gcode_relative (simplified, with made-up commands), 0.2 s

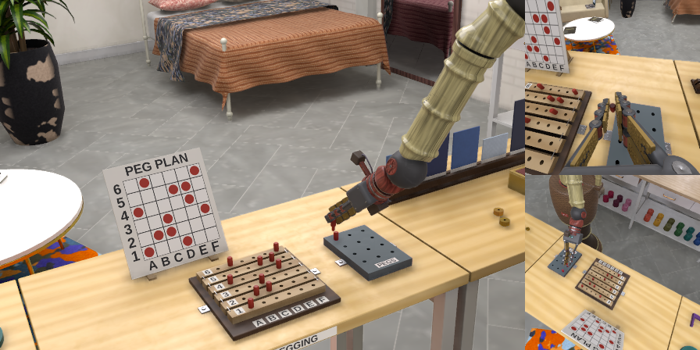R 624 273 113, 74 5 -67, 6 -100 0, 11. Camera -404 1189 851, 75 -52 -41, -59 -81 -5

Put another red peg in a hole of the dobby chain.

G91 G1 X-10.5 Y45.4 Z-0.5 A-0.5 B0.1 C4.6 S0.0
